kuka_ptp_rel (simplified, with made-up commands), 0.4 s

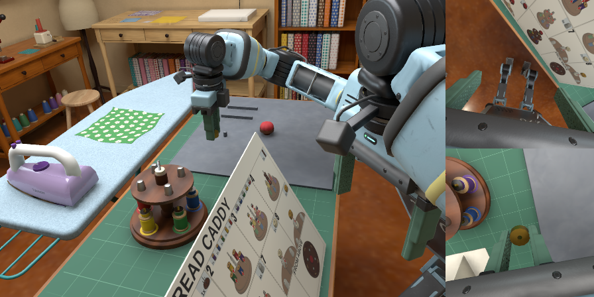R joints -42 100 98 109 101 -113 -109, 407 -455 170, 0 -1 -100, -63 -77 1, 27. L joints 144 18 -64 102 -59 115 -83, 362 53 299, 0 0 -100, 0 -100 0, 110. Torso joints 355. Base. Camera 618 301 592, -25 -82 -52, -94 33 -7

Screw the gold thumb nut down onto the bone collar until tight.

R: PTP_REL {A1 12.08, A2 16.16, A3 -14.57, A4 -15.42, A5 3.24, A6 3.82, A7 -11.72}
R: GRIP(22.7)
